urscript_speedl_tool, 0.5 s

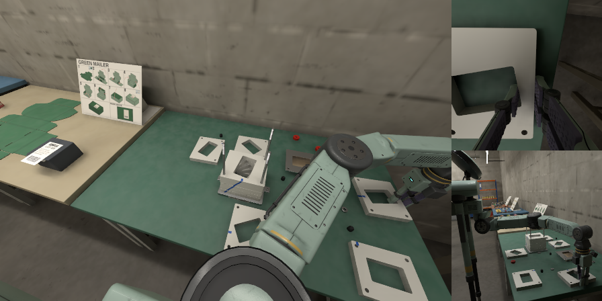R 625 549 285, 1 100 0, 98 -1 -19, 20. Base. Camera 569, 0 71 70, 100 0 0

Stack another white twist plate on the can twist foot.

speedl(in_tool([0.007, -0.109, -0.142, 0.00, 0.00, -0.33]), a=5)
rq_move(255)
set_base([0.000, 0.000, 0.000])
